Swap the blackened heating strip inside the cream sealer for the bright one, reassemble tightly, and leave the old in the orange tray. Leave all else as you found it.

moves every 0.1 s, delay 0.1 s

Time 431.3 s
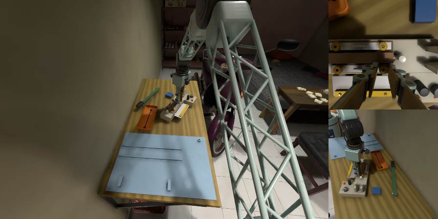C542 R531664461500600500555500584027e541505370

R500500500500458500500
R500500500500459500500
R500500500500459500500
R500500500500458500500
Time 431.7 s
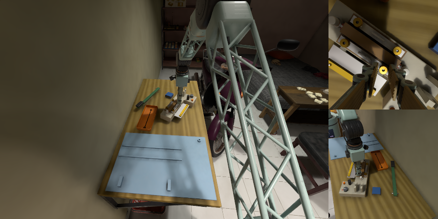C542 R531664461500600500496500600027e541505370

R500500500500458500500
R500500500500459500500
R500500500500459500500
R500500500500459500500
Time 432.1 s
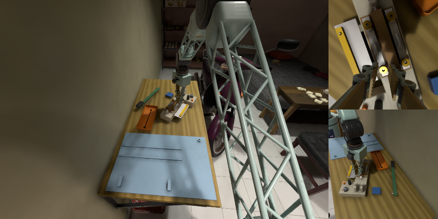C542 R531664461500600500438500579027e541505370

R500500500500460500484
R500500500500472500500
hold
R500500500500498500500
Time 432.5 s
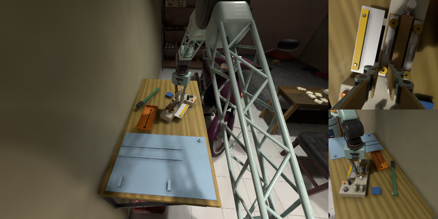C542 R531664461500600500409500541020e541505370

R500500500500501500500
R500500500500515500500
R500500500500531500500
R500500500500540500500
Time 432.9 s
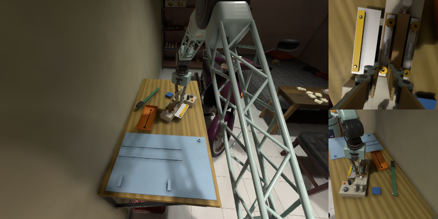C542 R531664461500600500416500554020e541505370

R500500500500541500500
R500500500500541500500
R500500500500542500500
R500500500500542500500
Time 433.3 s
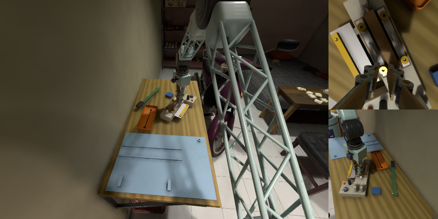C542 R531664461500600500463500593020e541505370

R500500500500541500500
R500500500500541500500
R500500500500542500500
R500500500500542500500
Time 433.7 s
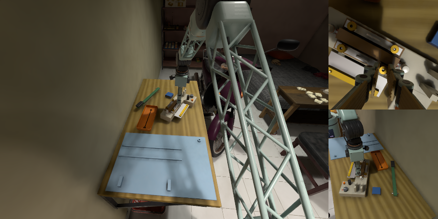C542 R531664461500600500524500597020e541505370

R500500500500542500500
R500500500500541500500
R500500500500541500500
R500500500500541500500
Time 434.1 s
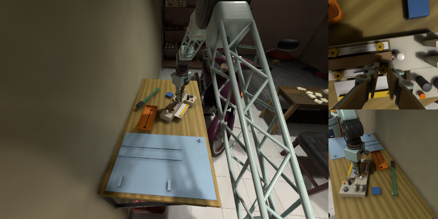C542 R531664461500600500576500565020e541505370

R500500500500541500500
R500500500500542500500
R500500500500542500500
R500500500500542500500
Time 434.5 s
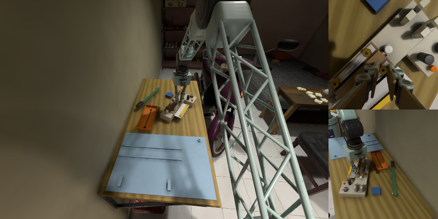C542 R531664461500600500600500508020e541505370

R500500500500541500500
R500500500500541500500
R500500500500542500500
R500500500500542500500
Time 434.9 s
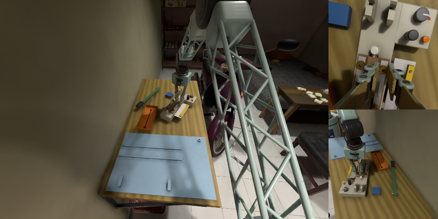C542 R531664461500600500586500449020e541505370

R500500500500541500500
R500500500500541500500
R500500500500542500500
R500500500500542500500
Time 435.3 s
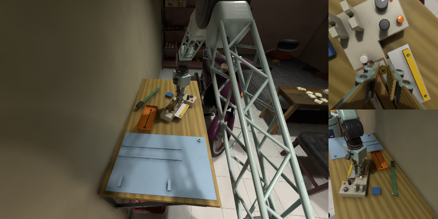C542 R531664461500600500540500408020e541505370

R500500500500541500500
R500500500500541500500
R500500500500542500500
R500500500500542500500
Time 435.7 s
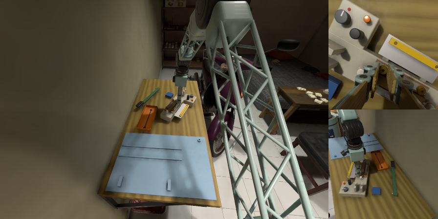C542 R531664461500600500479500402020e541505370

R500500500500542500500
R500500500500542500500
R500500500500536500510
R500500500500521500507
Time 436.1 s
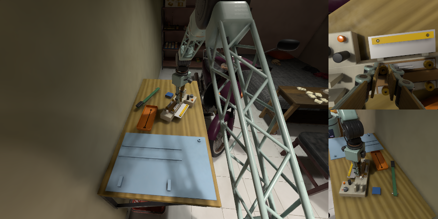C542 R531664461500600500426500433020e541505370

hold
hold
hold
hold
R500500500500482500500
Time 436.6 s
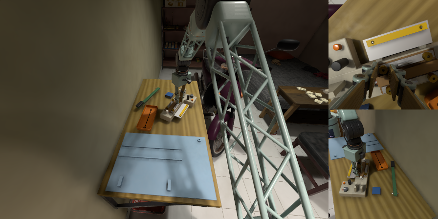C542 R531664461500600500419500442027e541505370

R500500500500465500500
R500500500500459500500
R500500500500458500500
R500500500500458500500
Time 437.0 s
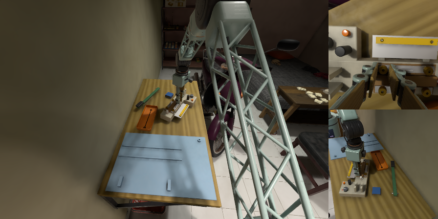C542 R531664461500600500448500414027e541505370

R500499500500458500500
R500499500500459500500
R500500500500459500500
R500500500500459500500
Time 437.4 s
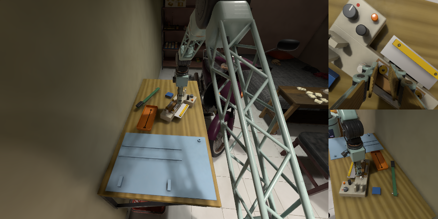C542 R531664461500600500508500400027e541505370

R500500500500458500500
R500500500500458500500
R500500500500459500500
R500500500500459500500
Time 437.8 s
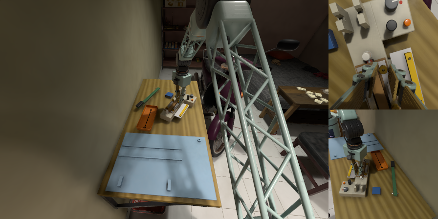C542 R531664461500600500565500424027e541505370

R500500500500458500500
R500500500500458500500
R500500500500459500500
R500500500500459500500
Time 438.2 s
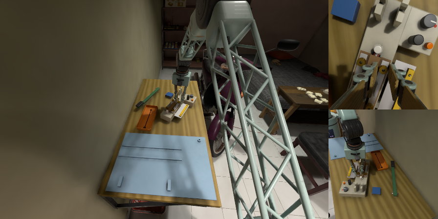C542 R531664461500600500597500476027e541505370

R500500500500458500500
R500500500500458499500
R500499500500459499500
R500500500500459500500
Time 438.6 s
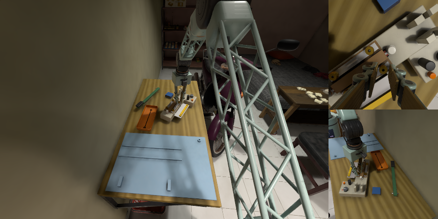C542 R531664461500600500593500538027e541505370

R500500500500458500500
R500500500500458500500
R500500500500459500500
R500500500500459500500
